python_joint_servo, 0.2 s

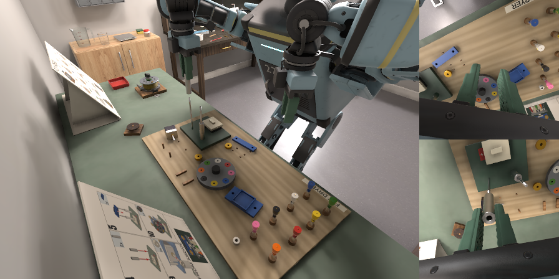R joints 144 23 -94 91 -67 95 -111, 495 -81 246, 0 0 -100, 1 100 0, 17. L joints 153 56 -102 122 115 -94 27, 399 244 227, -1 0 -100, 61 79 0, 26. Torso joints 383. Base. Camera 800 510 522, -42 -65 -64, -83 56 -3
right.servo_j([2.508, 0.402, -1.644, 1.595, -1.171, 1.661, -1.935])
right.gripper.move(0.017)
left.servo_j([2.678, 0.970, -1.781, 2.125, 2.015, -1.646, 0.476])
left.gripper.move(0.026)
torso.move(0.383)
base.move(0.000, 0.000, 0.000)

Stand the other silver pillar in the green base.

right.servo_j([2.499, 0.404, -1.646, 1.603, -1.179, 1.654, -1.940])
right.gripper.move(0.000)
left.servo_j([2.677, 0.969, -1.781, 2.124, 2.015, -1.646, 0.476])
